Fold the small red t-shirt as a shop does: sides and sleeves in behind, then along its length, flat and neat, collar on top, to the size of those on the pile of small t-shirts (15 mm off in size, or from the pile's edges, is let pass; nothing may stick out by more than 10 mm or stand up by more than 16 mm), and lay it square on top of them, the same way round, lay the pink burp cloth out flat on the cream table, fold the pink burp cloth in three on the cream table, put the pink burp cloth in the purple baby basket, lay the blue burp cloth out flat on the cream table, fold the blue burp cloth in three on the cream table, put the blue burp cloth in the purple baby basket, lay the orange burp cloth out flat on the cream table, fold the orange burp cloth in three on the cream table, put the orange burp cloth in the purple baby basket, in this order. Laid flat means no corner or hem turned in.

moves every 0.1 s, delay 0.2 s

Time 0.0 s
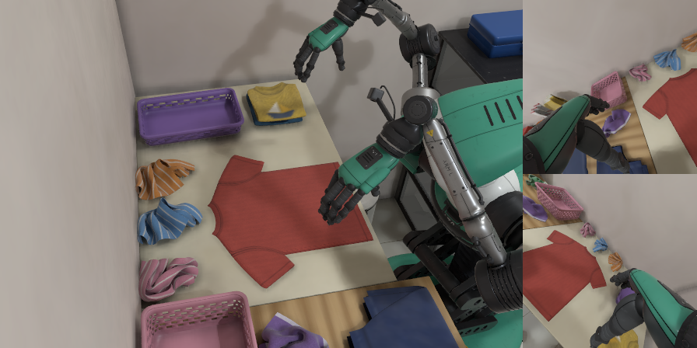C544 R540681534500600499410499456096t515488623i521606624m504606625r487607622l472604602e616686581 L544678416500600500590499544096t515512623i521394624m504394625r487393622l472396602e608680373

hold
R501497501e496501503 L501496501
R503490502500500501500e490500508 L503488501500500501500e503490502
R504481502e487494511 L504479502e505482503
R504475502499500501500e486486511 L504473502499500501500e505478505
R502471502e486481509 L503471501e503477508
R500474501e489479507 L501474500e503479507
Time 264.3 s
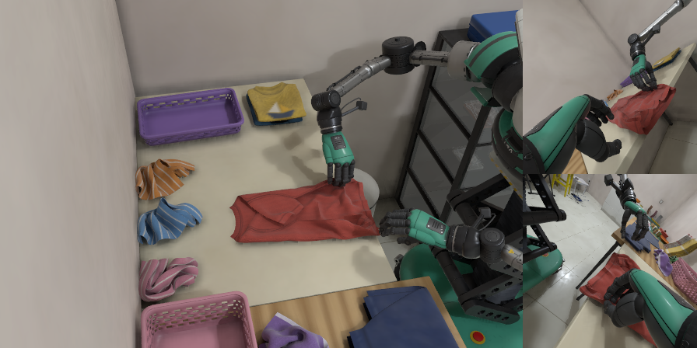C544 R558746500502600495532495406000t516544620i520558624m504559624r487558622l473560610e604698585 L582736444446579529569562463040t515480624i521426625m504425625r488425621l473423610e680694360

R500497498501500501500t501505499
R500493496502500501500t501506498i500494498
R501491495503500501500i500493498m500498499r500498500l500498500
R501490494504501501500e495492497
R501490494504500501500
R501489495504500501500t501507498
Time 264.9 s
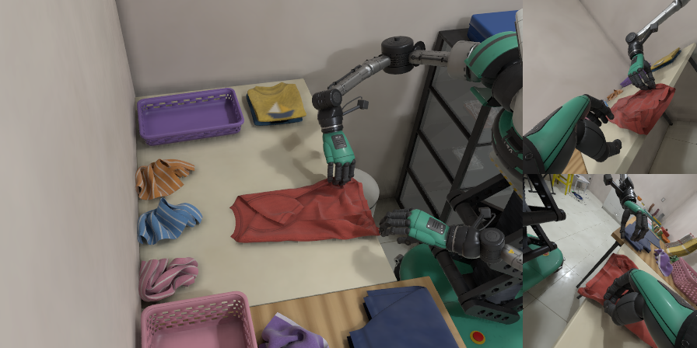C544 R558744499501600498532498405000t516545621i521558624m504558624r487556622l473558610e603697584 L582736444446579529569562463040t515480624i521426625m504425625r488425621l473423610e680694360

R501490495504500501500
R500492496503500501500m500498500r500499500
R500495497t501507497i499492497l500499500
hold
Rt501508497r500499500
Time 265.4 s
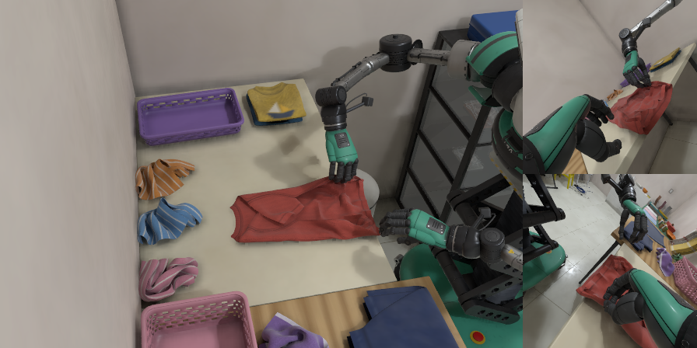C544 R558739497498600505532505405000t516545621i521558625m504557624r487555622l472557610e600694582 L582736444446579529569562463040t515480624i521426625m504425625r488425621l473423610e680694360

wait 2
Ri500491497m500498499
hold
R501499496502501501500l500499500
R501497492504502501500r500499500
R501496489505502502500
R501496488506503502500
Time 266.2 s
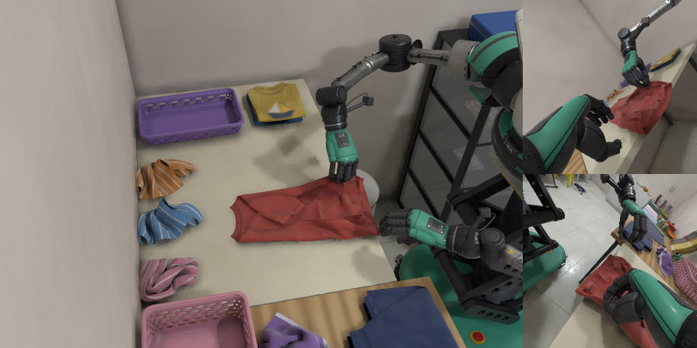C544 R558739496498600506531506405000t516545621i521558625m504556624r487554622l472555610e599694581 L582736444446579529569562463040t515480624i521426625m504425625r488425621l473423610e680694360

R502496487507503502500
R503496486507503502500
R502497485507503502500
R502498484507504502500
R502499484507505502500
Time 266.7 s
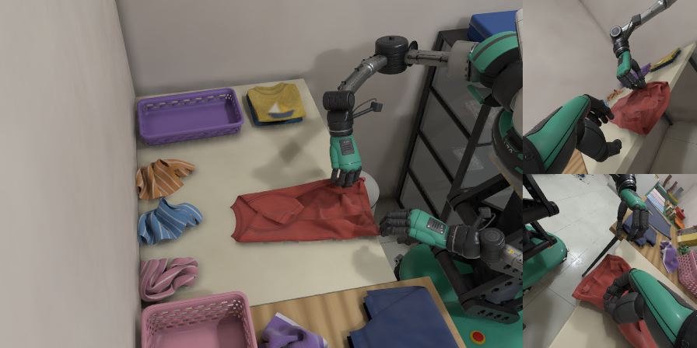C544 R559737490495598517526518405000t516545621i521558625m504556624r487553622l472555609e595692575 L582736444446579529569562463040t515480624i521426625m504425625r488425621l473423610e680694360

R503499484507505501500
R503500485507505501500
R502500486506505501500e492493483
R502500487506505501500
R502500488505504501500
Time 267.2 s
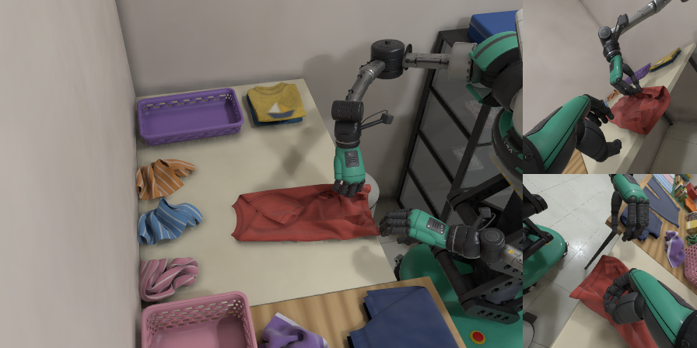C544 R560736482495595531517531407000t516545621i521558625m504556624r487553622l472555609e590690566 L582736444446579529569562463040t515480624i521426625m504425625r488425621l473423610e680694360

R502501488505504501500
R502501490504503501500
R502500494502502501500
hold
R500500500500500500500
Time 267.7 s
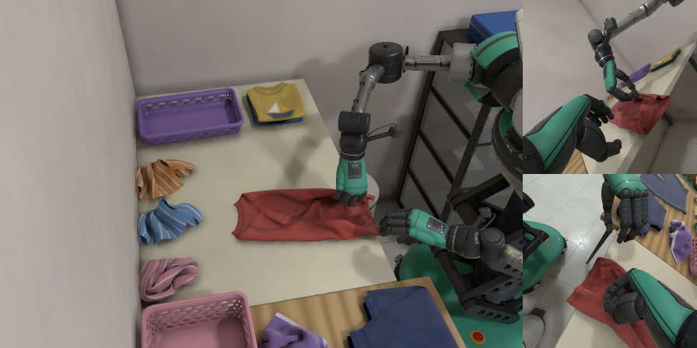C544 R561737477496592540510540409000t516545621i521558625m504556624r487553622l472555609e587688558 L582736444446579529569562463040t515480624i521426625m504425625r488425621l473423610e680694360

R500500500
hold
hold
hold
R500500504
R499500507
